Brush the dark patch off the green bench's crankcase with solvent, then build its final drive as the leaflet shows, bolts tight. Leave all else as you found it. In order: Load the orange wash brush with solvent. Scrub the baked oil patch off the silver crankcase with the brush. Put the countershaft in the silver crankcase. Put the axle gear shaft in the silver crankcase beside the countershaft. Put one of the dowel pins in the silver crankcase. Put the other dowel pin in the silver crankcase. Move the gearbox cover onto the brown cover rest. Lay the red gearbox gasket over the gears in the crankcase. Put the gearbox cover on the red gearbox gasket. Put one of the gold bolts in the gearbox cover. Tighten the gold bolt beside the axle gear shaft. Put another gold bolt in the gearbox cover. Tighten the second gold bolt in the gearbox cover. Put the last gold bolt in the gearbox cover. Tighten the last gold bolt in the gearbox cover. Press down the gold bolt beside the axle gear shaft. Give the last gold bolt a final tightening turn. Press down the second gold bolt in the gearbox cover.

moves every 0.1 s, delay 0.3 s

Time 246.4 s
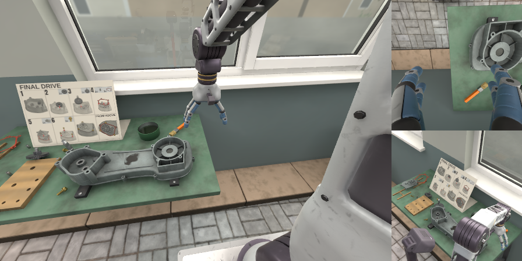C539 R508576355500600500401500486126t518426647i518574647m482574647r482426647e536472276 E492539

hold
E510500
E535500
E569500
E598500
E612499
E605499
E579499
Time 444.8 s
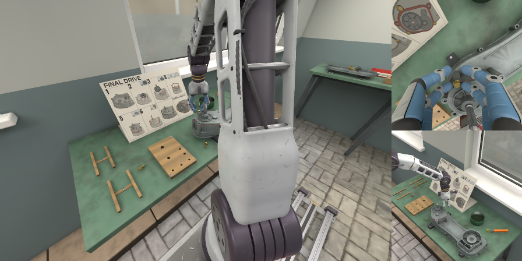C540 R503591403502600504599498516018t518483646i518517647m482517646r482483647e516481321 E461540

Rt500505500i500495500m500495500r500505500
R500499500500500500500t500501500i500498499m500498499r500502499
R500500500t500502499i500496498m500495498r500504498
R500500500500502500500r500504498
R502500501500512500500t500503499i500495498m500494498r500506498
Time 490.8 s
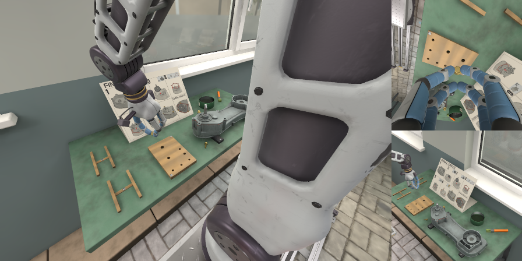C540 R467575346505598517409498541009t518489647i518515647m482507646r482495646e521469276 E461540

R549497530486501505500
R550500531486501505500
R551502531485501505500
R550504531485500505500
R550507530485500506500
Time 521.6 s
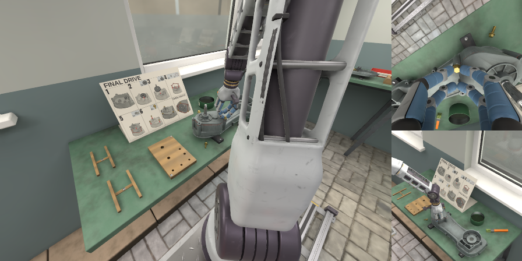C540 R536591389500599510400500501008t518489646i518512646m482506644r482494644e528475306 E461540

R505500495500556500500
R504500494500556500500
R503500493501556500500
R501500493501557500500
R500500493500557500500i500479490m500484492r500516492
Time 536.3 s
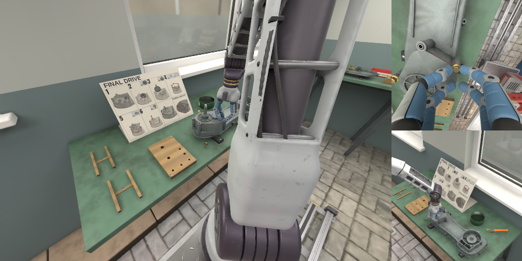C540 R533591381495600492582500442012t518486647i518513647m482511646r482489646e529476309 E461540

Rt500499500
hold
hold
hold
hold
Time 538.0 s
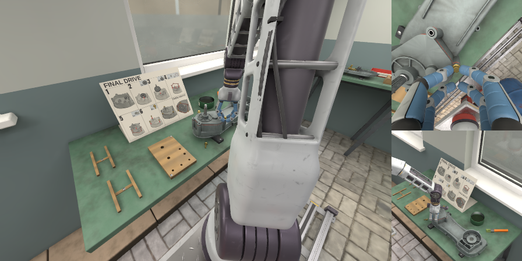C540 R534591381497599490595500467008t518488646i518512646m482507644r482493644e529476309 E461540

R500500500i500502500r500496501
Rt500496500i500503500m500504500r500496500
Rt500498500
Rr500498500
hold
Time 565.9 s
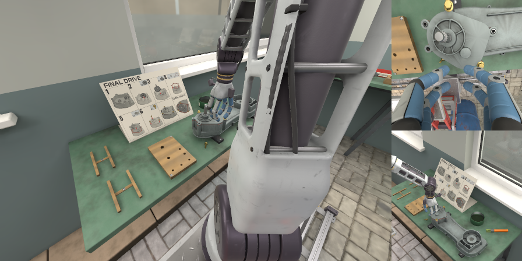C540 R524584373497600495574505568026t519479647i518521647m482521647r482479646e525472296 E461540

R492500492501462501500
R491500492501462501500
R491500493502463501500
R492500492502463500500
R492500492501462500500
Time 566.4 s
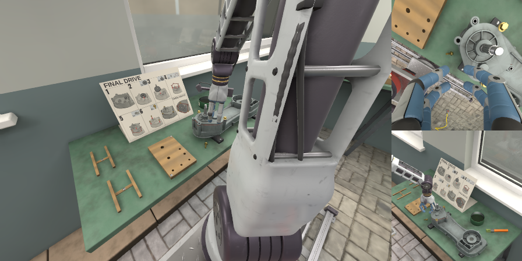C540 R520584369498600496512504599026t519479647i518521647m482521647r482479646e524471292 E461540

R491500493501462500500
R491500492501462500500
R491500492501462500500
R492502493501463500500
R494510494501463500500
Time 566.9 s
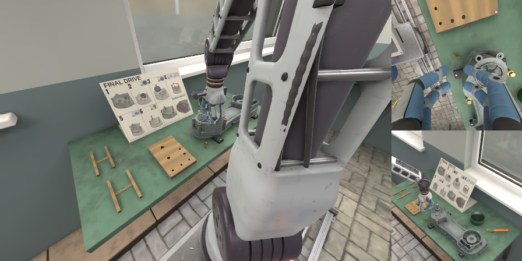C540 R515584364499600498445501583026t519479647i518521647m482521647r482479646e523470287 E461540

R495520495501463500500
R497531498500468500500
R499538499500475500500
R500539500500485500500
R500535500501494500500
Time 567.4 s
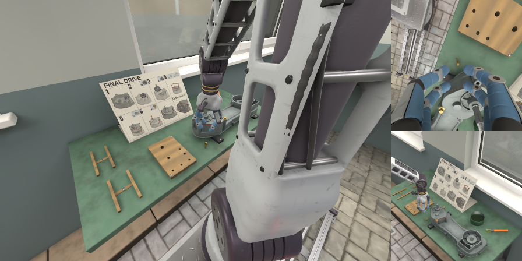C540 R512590362500600500407500536026t519479647i518521647m482521647r482479646e523470287 E461540

R500529500
R500521500
R500513500500500500500
R500507500
hold
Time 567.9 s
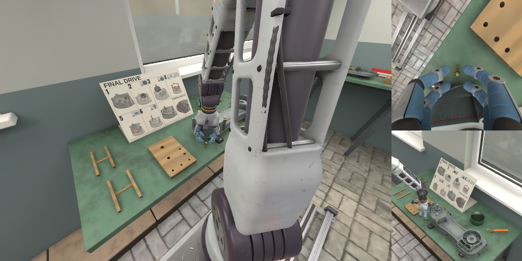C540 R512609362500600500402500517026t519479647i518521647m482521647r482479646e521473303 E461540

hold
hold
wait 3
R500508500t500501500i500499500m500499500r500501500
R499515500
R499518500
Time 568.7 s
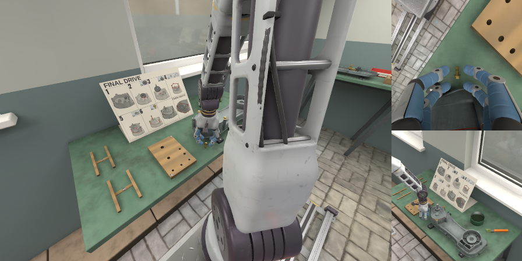C540 R512611362500600500402500517026t519479647i518521647m482521647r482479646e520474304 E461540

R499515500
R500512500
R500508500
hold
Rt500502500i500498500m500499500r500501500
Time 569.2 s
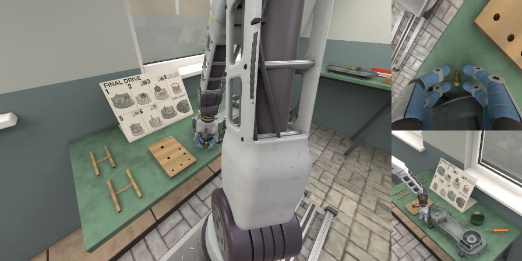C540 R512618362500600500402500517024t519480647i518520647m482520646r482480646e519477311 E461540

Rt500505500i500495500m500495500r500505500
hold
Rt500506500i500495500m500495500r500505500
Rt500506500i500495500m500495500r500505500
Ri500495500m500495500r500505500
Rt500506499i500495500m500495500r500505500
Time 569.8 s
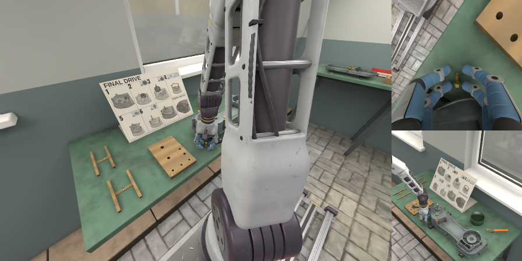C540 R512619362500600500402500517019t519482647i518517646m482517647r482483646e519477312 E461540

Rt500506499i500495500m500500499r500500499
Rt500506500i500495500r500500499
Rt500505500i500495500m500501500
Rt500504500i500495500r500499500
Rt500501499i500498499m500498499r500502499
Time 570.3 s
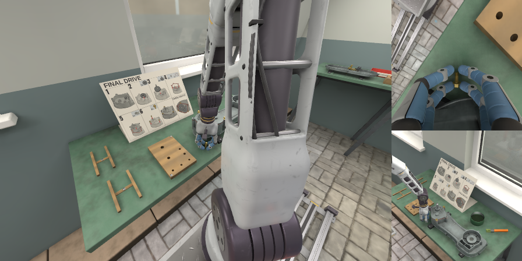C540 R512619362500600500402500517005t519489646i518510647m482512647r482487647e519477312 E461540

Rt500504498i500495497m500494498r500506498
Rm500494498
hold
R500497500i500496499r500505499
R500492500
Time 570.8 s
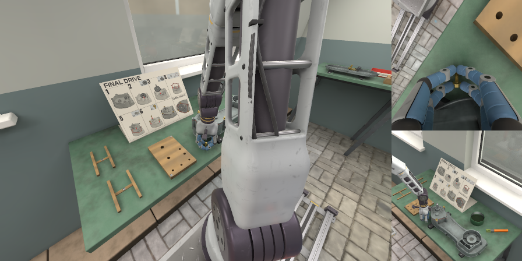C540 R512619362500600500402500517000t519493646i518506646m482513646r482487646e519477312 E461540

R500486500
R500483500
R500487500
R500493500
R500497500
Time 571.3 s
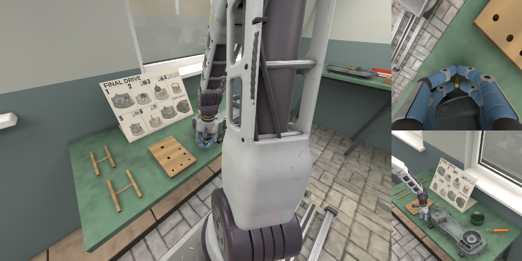C540 R512615362500600500402500517000t519493646i518506646m482513646r482488646e520475307 E461540

hold
hold
R498501498500485500500
R496501496500469500500
R496501495500463500500
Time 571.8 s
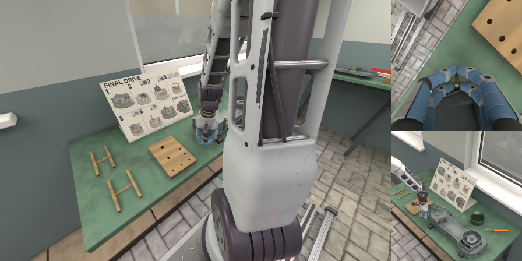C540 R512612362500600500402500517000t519493646i518506646m482513646r482488646e520474305 E461540

R496501495500463500500
R496501495500464500500
R496501495500464500500
R496501495500463499500
R496501495500463499500
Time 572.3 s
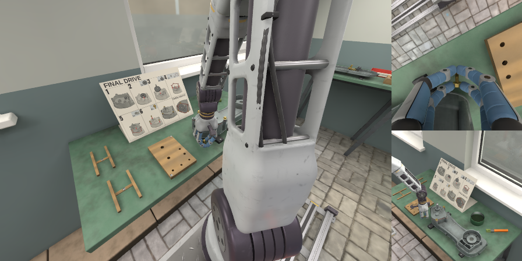C540 R510612360500600500405500468000t519493646i518506646m482513646r482488646e520474305 E461540

R496501494500463500500t500502499i500497498
R497501494500464500500
R497503496500469500500
R497506497500475500500
R498510498500485500500
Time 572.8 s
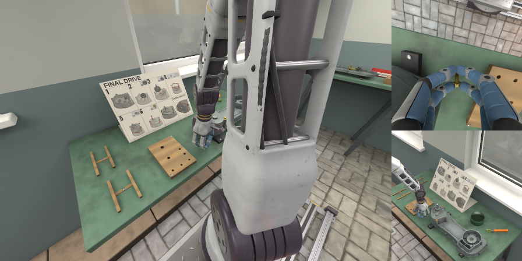C540 R508613357500600500447500415000t519493646i518506646m482513646r482488646e519474303 E461540

R500511499500494500500
R500509500
R500506500
R500503500500500500500
hold
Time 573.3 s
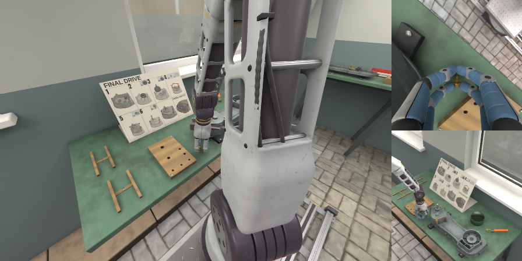C540 R507617356500600500482500402000t519493646i518506646m482513646r482488646e518475306 E461540

hold
R500502500
R500503500
R500503500t500498500i500501500m500498499r500501499
Rt500491500i500509501m500504500r500495500
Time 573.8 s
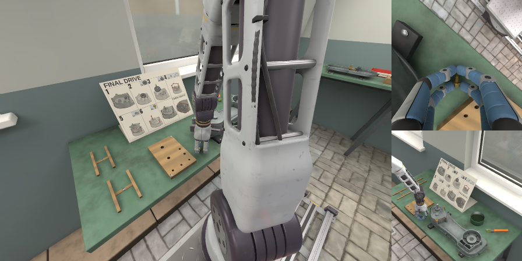C540 R507618356500600500483500402000t519493646i518506646m482513646r482488646e517475308 E461540

Rt500487501i500514501m500508501r500492501
Rt500487501i500514501m500509501r500491501
Rt500489501i500513501m500509501r500492501
Ri500510501m500507501r500493501
Rt499495500m500506501r500494501
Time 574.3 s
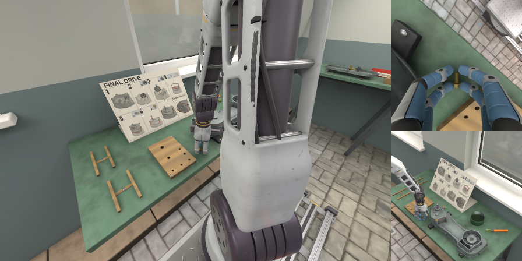C540 R507619356500600500483500402013t519485646i518514646m482516646r482484646e517476308 E461540

Ri500506501m500505501
Rt500503499i500498499m500498499r500503499
Rt500510498i500489497m500489497r500512497
Rt500516495i500479493m500479493r500522492
Rt500518493i500474489m500475489r500526489
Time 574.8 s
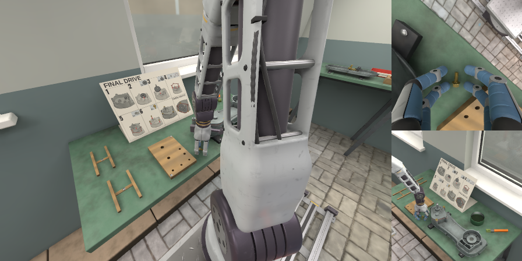C540 R507619356500600500483500402032t518475646i518523646m482522646r482478646e517476308 E461540

Rt500495502i500507503m500508503r500491503
Rm500511504r500488504
Rm500513504r500486504
Rt500495502m500512503r500488503
Ri500504501m500510502r500491502
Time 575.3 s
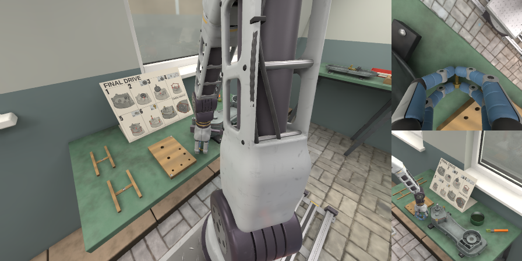C540 R507619356500600500483500402013t518484645i518513644m482515645r482485645e517476308 E461540

Ri500503501r500492502
Ri500503501m500507502
hold
Rm500505502r500496501
Rm500504502
Rr500497501
R500495499500504499500i500502501m500503502r500498501
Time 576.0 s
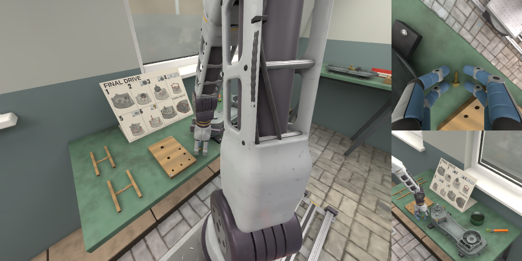C540 R507619356500600500483500402026t518479647i518521647m482523647r482476647e517475308 E461540

R500484499500509498500i500502500m500503501
R499481500501520496500i500500499m500498499r500503499
R499486501501531494500m500496499r500504499
R499490501501537493500i500499500m500496499r500504499
R499491501501539493500m500497499
R499491500502539492500
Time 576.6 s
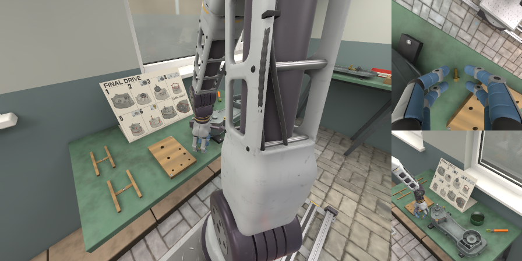C540 R507612356505600500456503410027t518479647i518522646m482524648r482476647e517474302 E461540

R499491500504539492500
R498491500505539492500r500501500
R499492500505539492500
R499492501507538491500
R499491501508538491500
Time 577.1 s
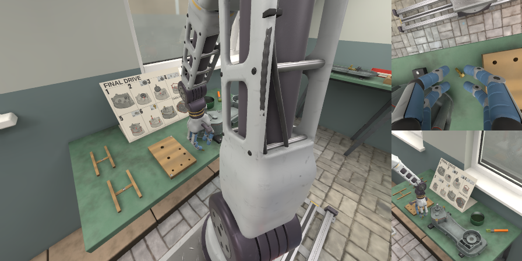C540 R507607356519598497409516462027t518479647i518522647m482521647r482478647e515473301 E461540

R498491500509538491500
R499491500509537491500
R499492500510537491500
R499492501512537490500
R499492501512536490500
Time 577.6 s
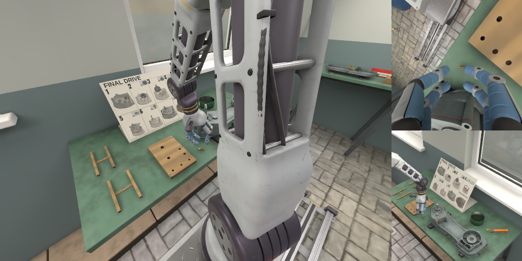C540 R507603356531595494409531526027t518479647i518522647m482521647r482479647e513474301 E461540

R498493501512535490500
R498498501513534490500
R497503501515533490500
R497507501516533489500
R498509501517533488500
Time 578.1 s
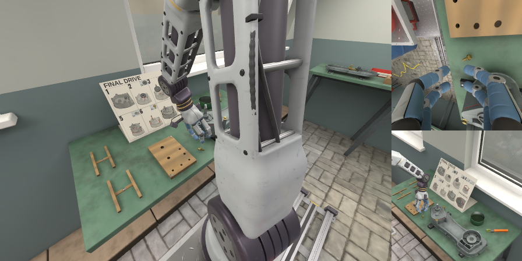C540 R506599356543589489458531585027t518479647i518522647m482521647r482479647e508475305 E461540

R499511501516531489500
R499511500515527490500
R499512500510519493500
R499513500505510497500
R500512500502504499500
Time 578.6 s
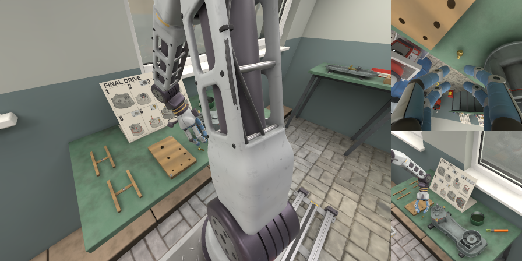C540 R506603357553583486513508599027t518479647i518522647m482521647r482479647e503479311 E461540

R500509500
R500504500
hold
hold
hold
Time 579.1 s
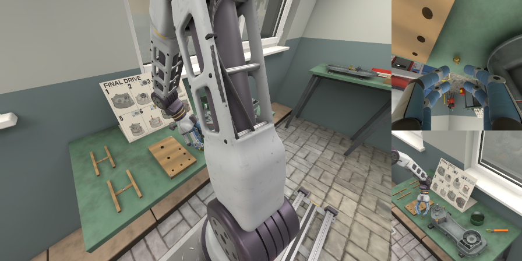C540 R506608356556582485527500596027t518479647i518522647m482521647r482479647e499482317 E461540

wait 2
R501508500t500501500i500499500m500499500r500501500
R503515500
R503517500
R502513500i500499500
R501511500
R501508500
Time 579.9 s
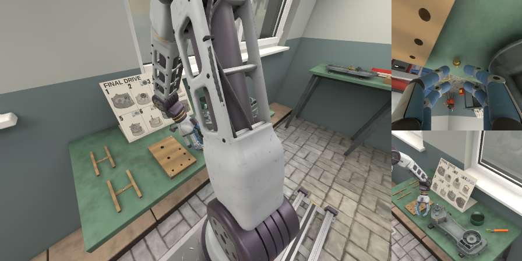C540 R507612356556582485526500596025t518480647i518521647m482520647r482480647e498484320 E461540

R500504500
Rt500502500i500498500m500498500r500502500
Rt501506500i500495500m500495500r500506500
hold
Rt501506500m500495500r500506500
Rt500506500i500495500m500495500r500506500
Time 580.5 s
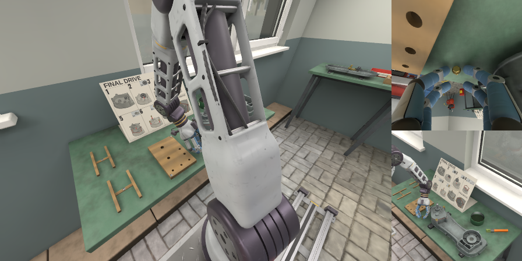C540 R507616356556582485526500596024t518480647i518520646m482519647r482481647e497486322 E461540

Rt500506500i500495500m500495500r500506500
Rt501507499i500495500m500495500r500506500
Rt501502499i500498500m500495500r500506500
Ri500500499m500495500r500506500
Rm500495500
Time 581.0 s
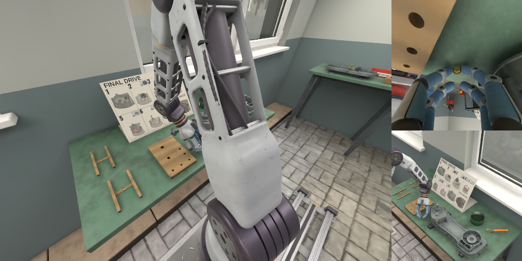C540 R507616356555582485526500596014t518486647i518516647m482513647r482489647e497486322 E461540

Rt501503499i500497499m500498499r500503498
Rt501505499i500494499m500495498r500505497
Rm500496497
hold
R500502500
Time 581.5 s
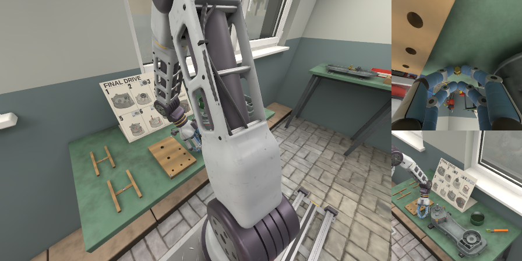C540 R507616356555582485526500596012t518488647i518516646m482508647r482494647e497486322 E461540

R500498500
R501493500
R501486500i500494498
R500483500
R499487500
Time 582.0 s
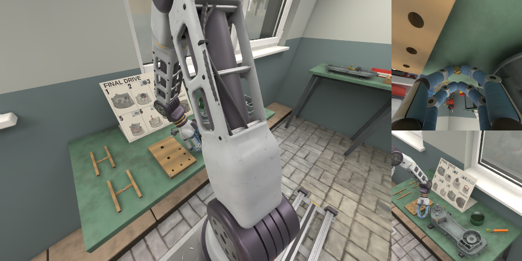C540 R507615356555582485526500596010t519489647i518515647m482508646r482495646e497485321 E461540

R500492500
hold
hold
hold
R500483500492486501500
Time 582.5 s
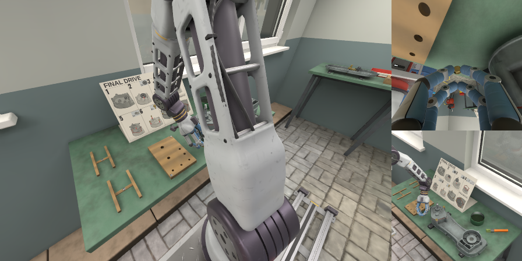C540 R507609356555582485526500596010t519489647i518515646m482508646r482495646e500482317 E461540

R499465500484471503500
R499458500481466504500
R499462500480466503500
R499466501479466502500t499503498i501494498
R499472503479466502500i501494498
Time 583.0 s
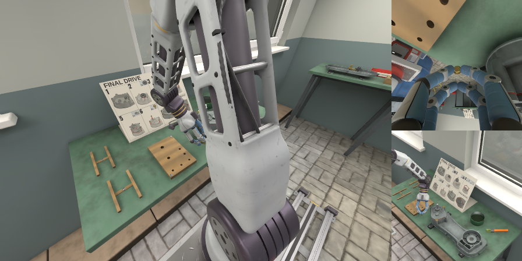C540 R507599356557582488499515599010t519489647i518514646m482508646r482495646e504478308 E461540

R498480505479466501500i502495498
R497487505480466501500i502495498
R496494507479466500500i502495498
R496497509479466500500i502495499
R495500510479466499500i502495499
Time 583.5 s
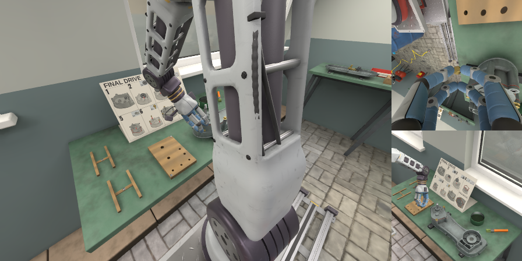C540 R506585358559581494442547567010t518489646i518514646m482508646r482495646e507474300 E461540

R496500509479466499500i502495499
R495501509479466498500i502495498
R495500508479467498500i502495498
R495500509479467498500i502495498
R496500509478467497500i502495498
